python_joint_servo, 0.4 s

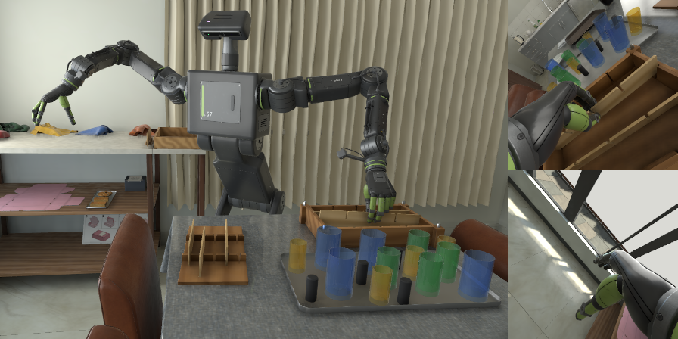R joints 31 120 -37 119 78 -55 63, 353 -524 1008, 0 0 -100, 78 -63 0, 96, tips 15 -12 123, 21 106 124, 4 106 125, -13 107 122, -28 104 102. L joints 57 115 -98 110 53 -14 52, 272 581 811, 5 -3 -100, -92 -39 -4, 0, tips 16 -41 123, 21 -56 124, 4 -54 123, -10 -40 66, -22 -39 60. Torso joints 374. Base. Camera 1454 669 1219, -91 -35 -24, -37 93 4
right.servo_j([0.543, 2.087, -0.645, 2.081, 1.354, -0.956, 1.101])
right.gripper.move(0.096)
right.move_thumb(0.015, -0.012, 0.123)
right.move_index(0.021, 0.106, 0.124)
right.move_middle(0.004, 0.106, 0.125)
right.move_ring(-0.013, 0.107, 0.122)
right.move_little(-0.028, 0.104, 0.102)
left.servo_j([1.000, 2.002, -1.716, 1.916, 0.920, -0.250, 0.905])
left.gripper.move(0.000)
left.move_thumb(0.016, -0.041, 0.123)
left.move_index(0.021, -0.056, 0.124)
left.move_middle(0.004, -0.054, 0.123)
left.move_ring(-0.010, -0.040, 0.066)
left.move_little(-0.022, -0.039, 0.060)
torso.move(0.374)
base.move(0.000, 0.000, 0.000)

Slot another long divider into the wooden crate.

right.servo_j([0.542, 2.086, -0.643, 2.081, 1.354, -0.957, 1.101])
left.servo_j([1.005, 1.996, -1.723, 1.912, 0.915, -0.251, 0.909])
left.gripper.move(0.003)
left.move_thumb(0.016, -0.038, 0.123)
left.move_index(0.021, -0.058, 0.124)
left.move_middle(0.004, -0.056, 0.122)
left.move_little(-0.021, -0.039, 0.060)
